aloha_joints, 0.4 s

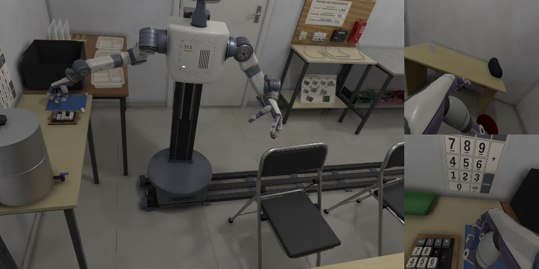R joints -54 11 68 107 37 -46 63, 69 -702 51, 47 -10 -88, -20 -98 0, 4, tips 18 33 107, 18 59 108, 6 45 63, -10 43 56, -22 42 51. L joints -3 37 13 139 36 -67 77, 494 263 275, 52 -65 -56, -81 -58 -7, 96, tips 15 12 123, 21 -106 124, 4 -106 125, -13 -107 122, -28 -104 102. Torso joints 681. Base. Camera 1414 -153 955, -77 15 -62, 8 99 13
[-0.045, 0.638, 0.227, 2.429, 0.635, -1.173, 1.346, 1.00, 0.015, 0.012, 0.123, 0.021, -0.106, 0.124, 0.004, -0.106, 0.125, -0.013, -0.107, 0.122, -0.028, -0.104, 0.102, -0.935, 0.198, 1.186, 1.875, 0.648, -0.796, 1.107, 0.05, 0.018, 0.033, 0.107, 0.018, 0.059, 0.108, 0.006, 0.045, 0.063, -0.010, 0.043, 0.056, -0.022, 0.042, 0.051, 0.681, 0.000, 0.000, 0.000]

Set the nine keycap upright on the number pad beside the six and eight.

[-0.045, 0.637, 0.225, 2.429, 0.633, -1.173, 1.346, 1.00, 0.015, 0.012, 0.123, 0.021, -0.106, 0.124, 0.004, -0.106, 0.125, -0.013, -0.107, 0.122, -0.028, -0.104, 0.102, -0.973, 0.329, 1.242, 1.629, 1.470, -0.822, 0.063, 0.00, 0.018, 0.038, 0.103, 0.020, 0.053, 0.105, 0.006, 0.044, 0.063, -0.010, 0.043, 0.056, -0.021, 0.042, 0.051, 0.681, 0.000, 0.000, 0.000]
